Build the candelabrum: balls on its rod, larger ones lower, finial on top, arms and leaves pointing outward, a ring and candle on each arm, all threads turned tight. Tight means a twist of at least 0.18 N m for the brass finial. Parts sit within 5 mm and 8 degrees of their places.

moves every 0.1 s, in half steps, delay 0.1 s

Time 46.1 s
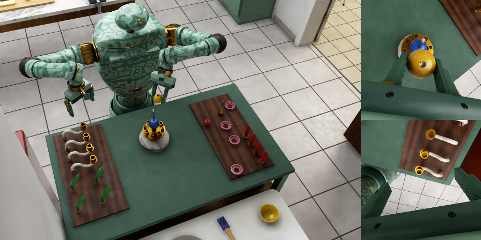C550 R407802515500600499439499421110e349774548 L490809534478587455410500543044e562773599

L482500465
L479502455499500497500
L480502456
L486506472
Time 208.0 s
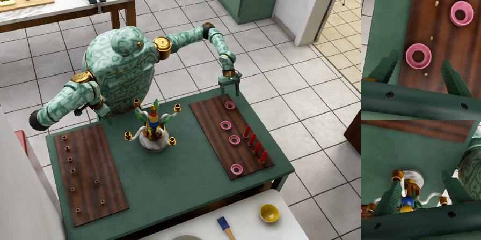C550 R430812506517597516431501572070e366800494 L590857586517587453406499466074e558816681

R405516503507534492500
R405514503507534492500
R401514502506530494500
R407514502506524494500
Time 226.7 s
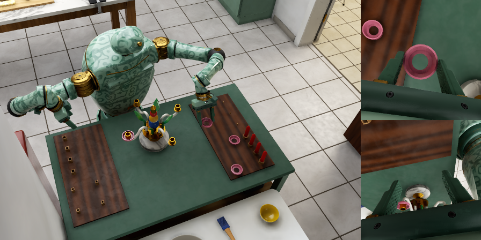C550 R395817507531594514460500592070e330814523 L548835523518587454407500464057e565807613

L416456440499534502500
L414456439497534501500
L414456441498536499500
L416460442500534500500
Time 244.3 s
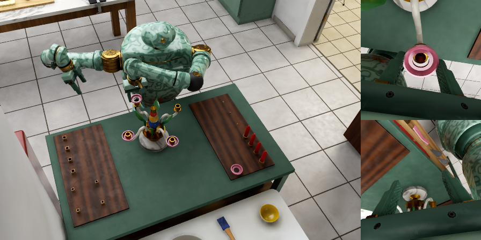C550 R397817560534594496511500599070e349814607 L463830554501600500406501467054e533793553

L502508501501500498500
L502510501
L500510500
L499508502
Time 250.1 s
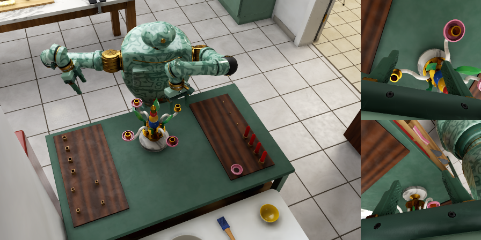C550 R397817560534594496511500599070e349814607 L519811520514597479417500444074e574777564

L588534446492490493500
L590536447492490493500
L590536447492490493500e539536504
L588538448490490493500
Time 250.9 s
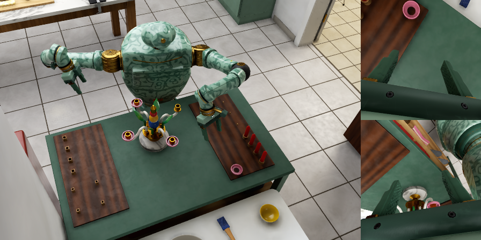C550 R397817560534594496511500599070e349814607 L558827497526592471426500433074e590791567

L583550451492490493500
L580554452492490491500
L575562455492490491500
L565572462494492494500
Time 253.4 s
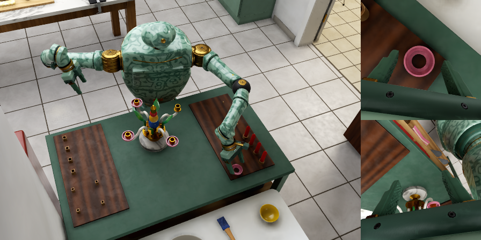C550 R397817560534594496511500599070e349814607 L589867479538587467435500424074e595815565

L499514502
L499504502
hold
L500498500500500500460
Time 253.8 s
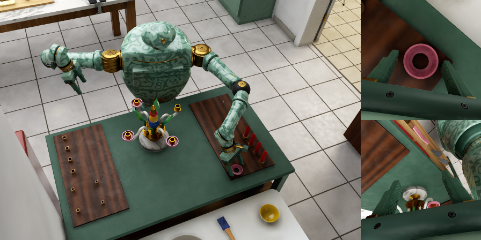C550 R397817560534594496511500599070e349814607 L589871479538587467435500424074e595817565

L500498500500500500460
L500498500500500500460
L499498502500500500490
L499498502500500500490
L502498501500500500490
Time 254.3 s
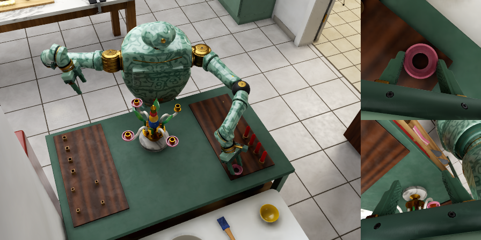C550 R397817560534594496511500599070e349814607 L589871479538587467435500424055e595817565

hold
hold
L499496502
L499484502
L499474502
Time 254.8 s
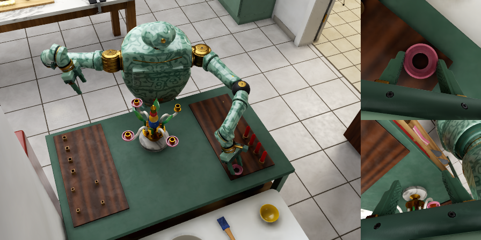C550 R397817560534594496511500599070e349814607 L589870479538587467435500424055e595817565

L499470502
L500474500
L500484500
hold
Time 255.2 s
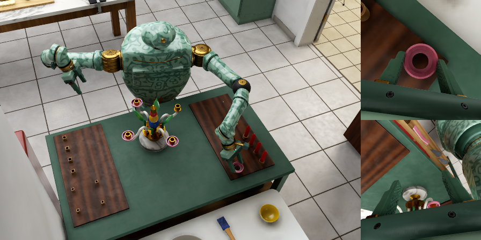C550 R397817560534594496511500599070e349814607 L589865479538587467435500424055e595814565

hold
L499496502
L497476503
L493452508500502500500
L476436524500506500500
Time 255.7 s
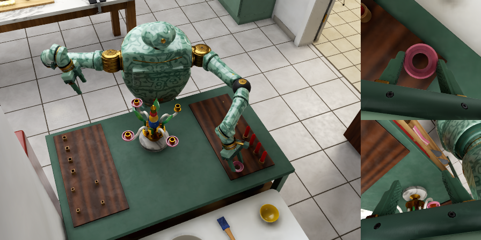C550 R397817560534594496511500599070e349814607 L589862479538587467435500424055e595813565

L456432540500510500500
L441442555500514500500
L431458564502514501500
L426468569502514501500
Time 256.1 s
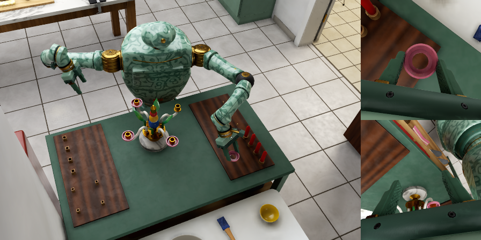C550 R397817560534594496511500599070e349814607 L582850485536586464430500428054e599805569

L423470570502516501500
L425472571502516501500
L425472571502516501500
L423470570502516501500
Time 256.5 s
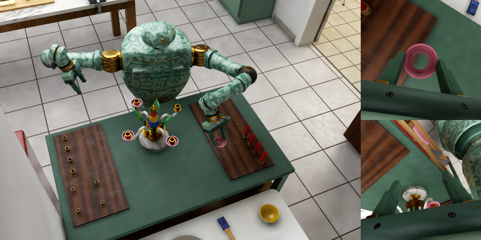C550 R397817560534594496511500599070e349814607 L564842502531586460421500438055e601800573

L423470570502516501500
L423470570502516501500
L423470570502516501500
L423472570502516501500
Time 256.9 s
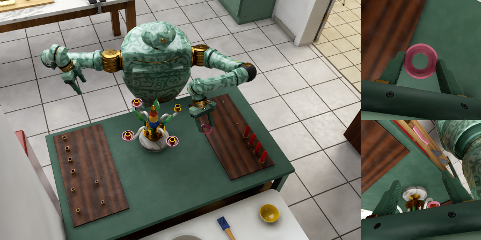C550 R397817560534594496511500599070e349814607 L548836517526586457415500448055e599794573

L423470570502516501500
L422470572502516501500
L423472570500516500500
L426476569499514502500
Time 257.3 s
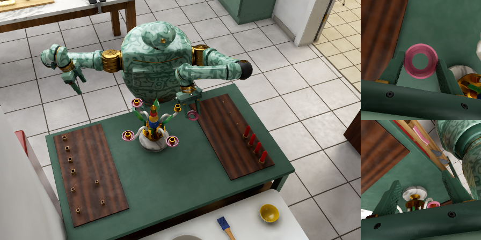C550 R397817560534594496511500599070e349814607 L531829532521586454409500459055e591787569

L428482567501512503500
L446500552502508501500
L464516533
L484514516
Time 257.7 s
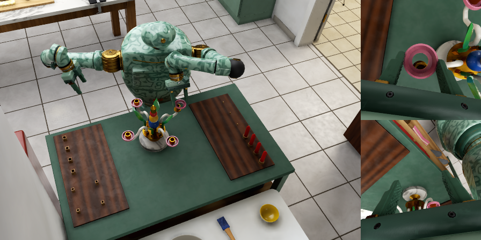C550 R397817560534594496511500599070e349814607 L517826545517586452406500467055e580782565

L496504505
hold
hold
hold
L500500500499500502500
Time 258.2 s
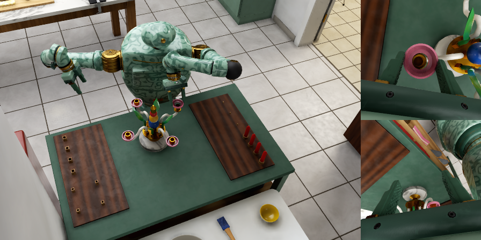C550 R397817560534594496511500599070e349814607 L515828547516587453406500467055e578783563

L500502500
L501504503499500502500
L501506503
L499506502
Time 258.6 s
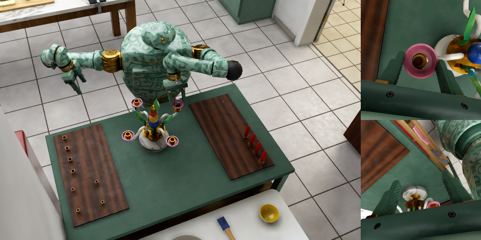C550 R397817560534594496511500599070e349814607 L515829547515587452406498467055e579783563

L500508500
L500510500
L500510500
L499510502
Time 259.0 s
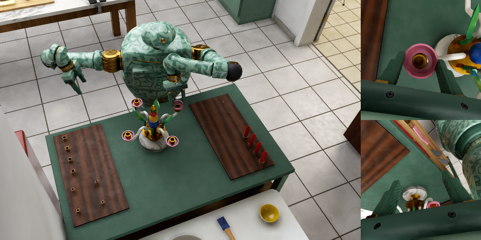C550 R397817560534594496511500599070e349814607 L515831547515587452406498467055e579785563

L500498500
hold
hold
hold
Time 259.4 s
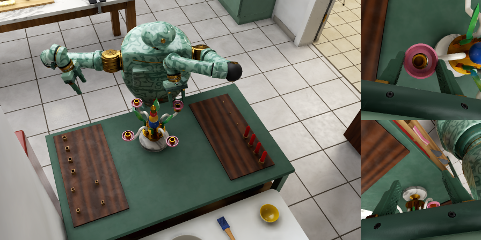C550 R397817560534594496511500599070e349814607 L515831547515587452406498467055e579784563

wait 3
L501500503
L501502504
L501506503
L500508500
L499508502
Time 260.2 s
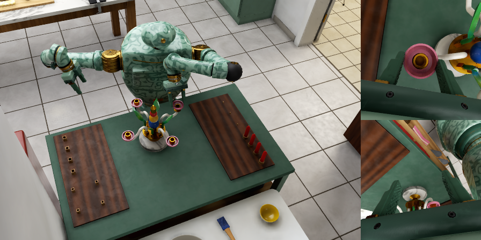C550 R397817560534594496511500599070e349814607 L515831548515587452406498467055e579785563

L499510502
L499510502
L500510500
L500510500
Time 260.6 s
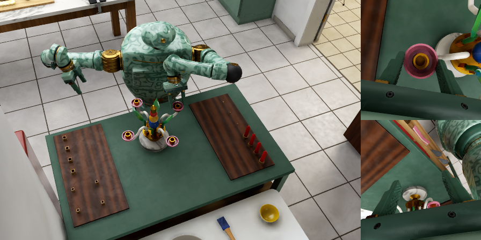C550 R397817560534594496511500599070e349814607 L515834548515587452406498467055e579786562

L499510502
L499508502
L500506500
hold
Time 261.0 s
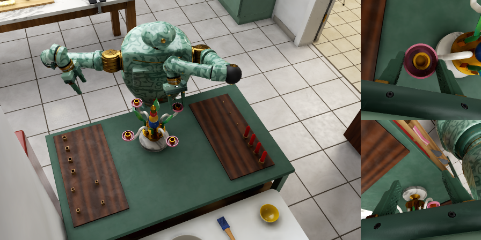C550 R397817560534594496511500599070e349814607 L515836548515587452406498467055e578788561

L501500503
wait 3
L500500500
hold
L502500501
hold
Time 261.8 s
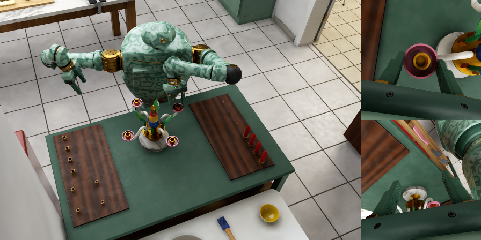C550 R397817560534594496511500599070e349814607 L515836548515587452406498467055e579788561

hold
L499500502500500500516
hold
hold
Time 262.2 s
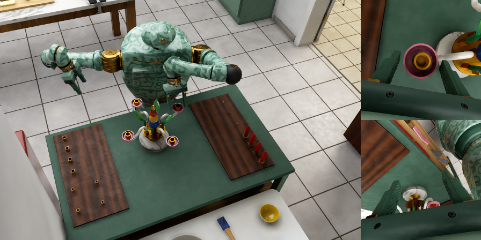C550 R397817560534594496511500599070e349814607 L515836548515587452406498467069e579788561

hold
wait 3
L500480506
L500460513500500500470
L522450509500496500500
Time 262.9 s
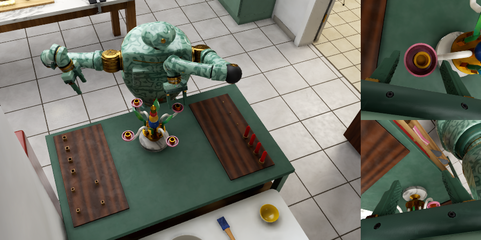C550 R397817560534594496511500599070e349814607 L515834549515587452406498467068e579787561

L550450501500492500500
L578472491500486500500
L594496482500480500500
L600508475500476500500
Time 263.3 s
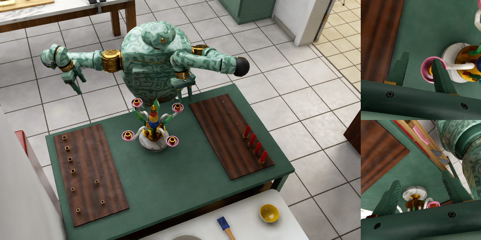C550 R397817560534594496511500599070e349814607 L528826548518587454408498460041e588783569

L602510476501474498500
L604510477501472498500
L604510477501472498500
L602510476501474498500
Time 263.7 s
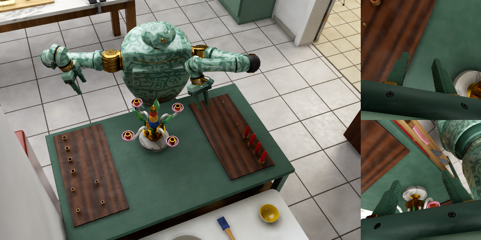C550 R397817560534594496511500599070e349814607 L550828542527587459418498443041e604787581

L602512476499474497500
L602512476499474497500
L600510477501474498500
L602510476501474498500
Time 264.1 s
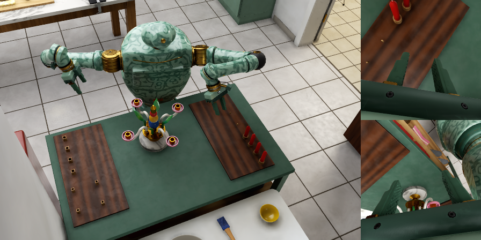C550 R397817560534594496511500599070e349814607 L569830538534587464429499430041e613793593

L602510476499474497500
L600512477499474497500
L598516477499474497500
L589534478501476498500
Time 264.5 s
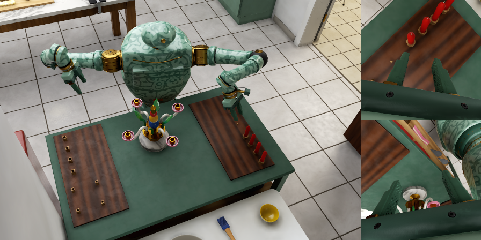C550 R397817560534594496511500599070e349814607 L594833532541587473445499416041e618797601

L574552484501480498500
L547552490499488497500
L523544495499494497500
L507528498
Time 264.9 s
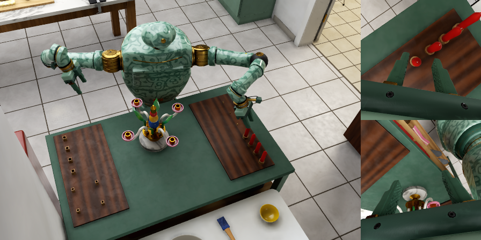C550 R397817560534594496511500599070e349814607 L607843529544587478456500410041e620803603

hold
hold
hold
L501518504
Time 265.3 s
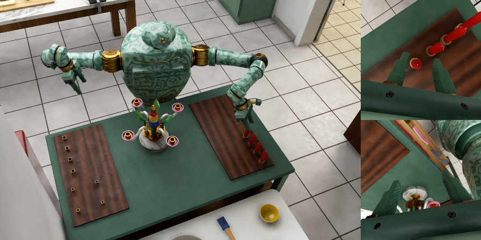C550 R397817560534594496511500599070e349814607 L608846528545587478457500410041e620804603

L502538507
L503546505
L501544504
L499540504
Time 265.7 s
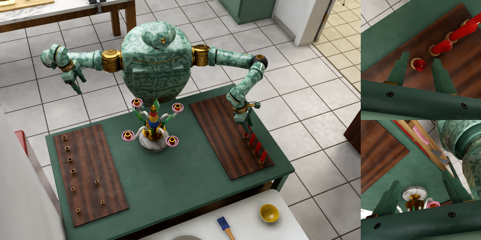C550 R397817560534594496511500599070e349814607 L608852529545587479457500410041e621807604

L499532502
L501518503
hold
L500498500
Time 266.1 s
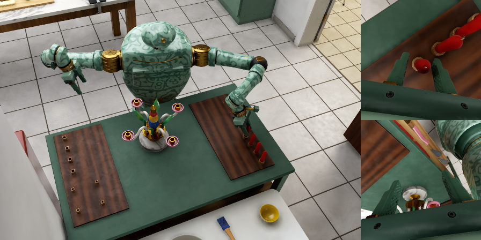C550 R397817560534594496511500599070e349814607 L608860530545587478457500410041e621810604

L498498499500500500475
hold
hold
hold
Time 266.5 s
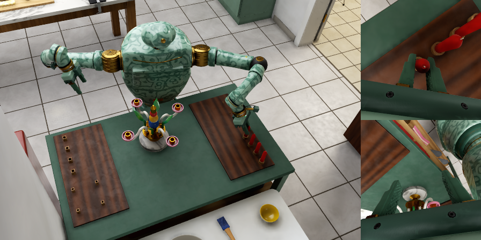C550 R397817560534594496511500599070e349814607 L608859529545587478457500410019e621810604

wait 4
L501496503
L502484501
L500470500500500500490
L499466502
L499472502
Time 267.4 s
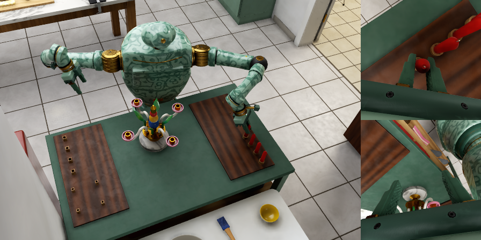C550 R397817560534594496511500599070e349814607 L608856529545587478456500410019e621809604

L500482500
hold
hold
hold
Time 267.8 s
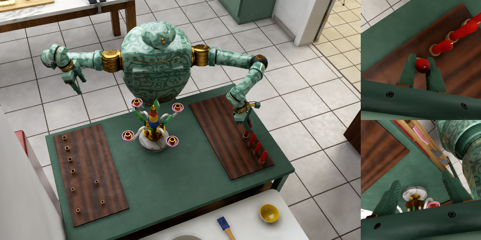C550 R397817560534594496511500599070e349814607 L608852530545587479457500410018e621807604

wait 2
L496476501
L488450498500504500500
L468432494500512500500
L445424489500518500500
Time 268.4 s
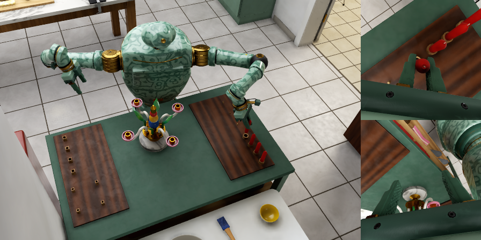C550 R397817560534594496511500599070e349814607 L606845529544587477454500411018e621806603

L426430487500526500500
L417440484500534500500e479460472
L411450482500536500500
L405454482499536502500
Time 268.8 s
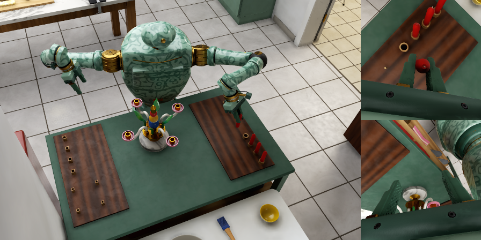C550 R397817560534594496511500599070e349814607 L590831526539586468436500423018e617797598

L403460482499536502500
L405464482499536502500
L403466482500538500500
L400468483500538500500
